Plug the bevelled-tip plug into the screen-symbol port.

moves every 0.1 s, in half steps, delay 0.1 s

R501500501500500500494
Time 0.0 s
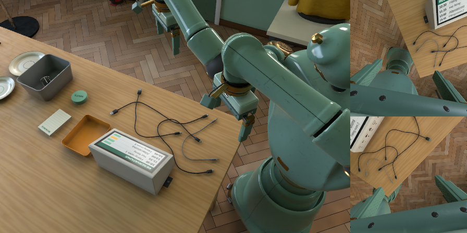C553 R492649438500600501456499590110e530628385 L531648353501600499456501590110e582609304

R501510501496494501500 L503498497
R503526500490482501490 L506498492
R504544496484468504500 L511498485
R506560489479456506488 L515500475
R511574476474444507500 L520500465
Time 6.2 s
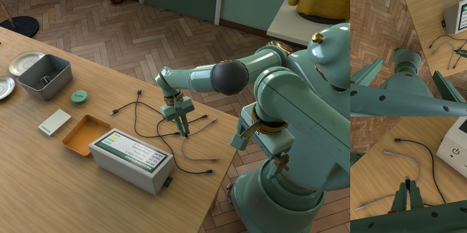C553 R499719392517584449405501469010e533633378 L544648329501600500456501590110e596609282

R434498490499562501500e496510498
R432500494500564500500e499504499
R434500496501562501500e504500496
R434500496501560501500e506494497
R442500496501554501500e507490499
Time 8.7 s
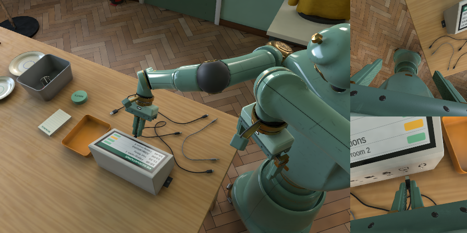C553 R458721395474584452412500548010e524638385 L544648328501600500456501590110e596609282

hold
hold
R499498496
R498498491
R498500491
R497500494
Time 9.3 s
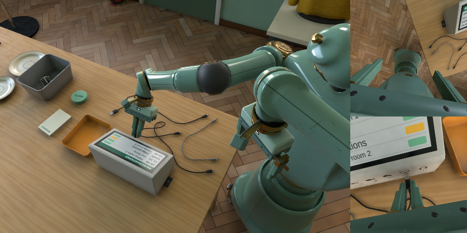C553 R457721393474584452412500548010e524639385 L544648328501600500456501590110e596609282

R499498496
R500498497
R499498496
R499498496
R497498494
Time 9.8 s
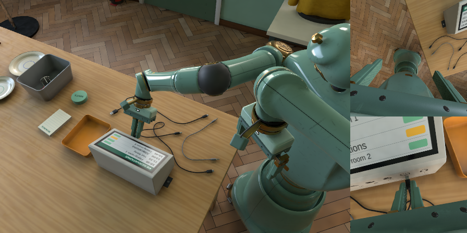C553 R457721393474584453412500548010e524639384 L544648329501600499456501590110e596609282

R496498493
R496498490
R495498488
R495498488
hold
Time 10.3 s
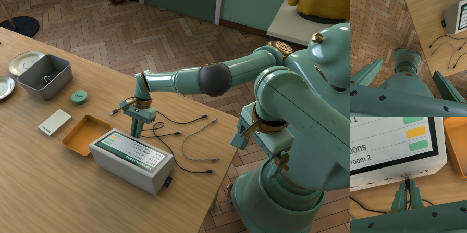C553 R457721392474585453412500548010e524640384 L544648329501600499456501590110e596609282

hold
R495500488
R492500486
R494498484
R492498483
R492498483
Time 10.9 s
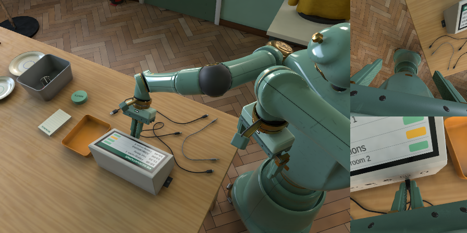C553 R456721392475585454412500548010e525640383 L544648329501600499456501590110e596609282

R491498481
hold
hold
hold
R492498483493500504500
R489498480491500505500
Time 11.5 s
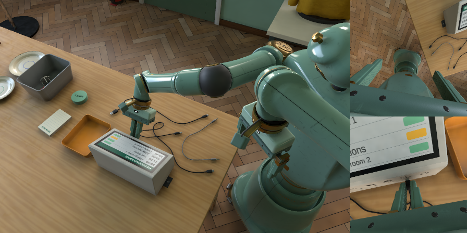C553 R456721391474585454412500548010e524640383 L544648329501600499456501590110e597609282

hold
R491498478
R491498478494500503500
hold
R492500483
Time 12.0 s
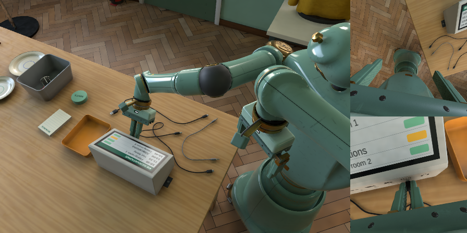C553 R456721390474584452412500548010e524640383 L544648329501600499456501590110e597609282

hold
hold
R498500491
R500500497
R503500500
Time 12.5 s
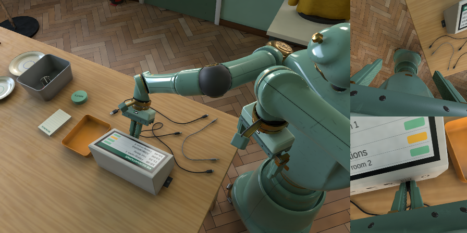C553 R456721390473583452412500548010e524640384 L544648329501600499456501590110e597609282

R503500503
hold
R504500504
hold
hold
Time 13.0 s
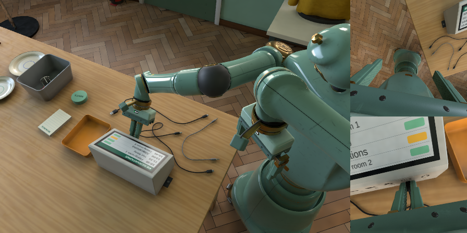C553 R456721390473583450412500548010e524640384 L544648328501600500456501590110e596609282

R503500503500500500518
R501500501e497496506
R501500499
R500496497
R503490503
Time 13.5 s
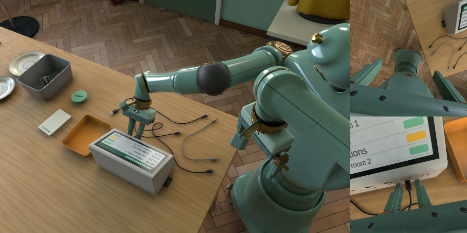C553 R456721390473583450412500548028e524639385 L544648329501600500456501590110e596609282

R507480510
R512468519
R514456527
R519448532
R518444535
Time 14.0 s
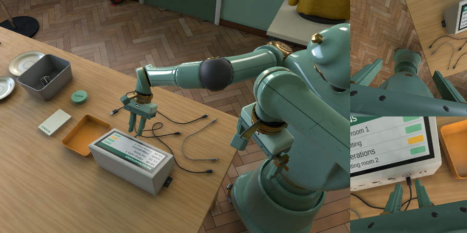C553 R459712396473582451412500548028e526632386 L544648328501600500456501590110e596609282

R516450529
R512462522
R507478513
hold
hold
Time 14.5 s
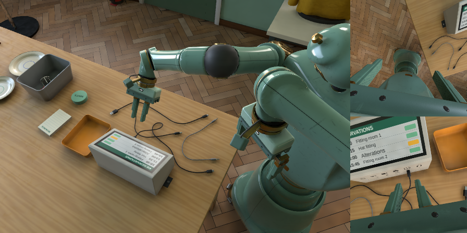C553 R461704401473583451412500548028e528627388 L544648329501600500456501590110e596610282

hold
hold
hold
hold
hold
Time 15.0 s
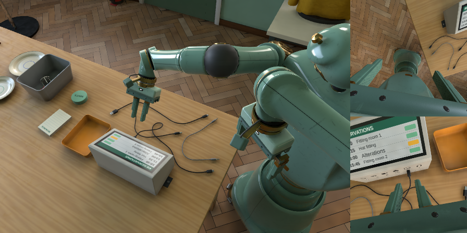C553 R461704401473583450412500548028e528627388 L544648329501600500456501590110e596609282

hold
hold
hold
hold
hold
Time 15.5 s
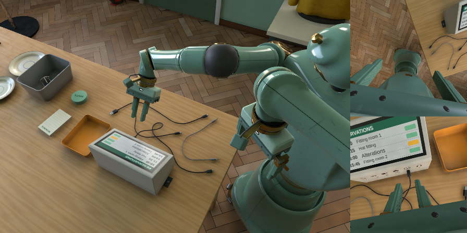C553 R461704401473583450412500548028e528627388 L544648329501600500456501590110e596609282

done
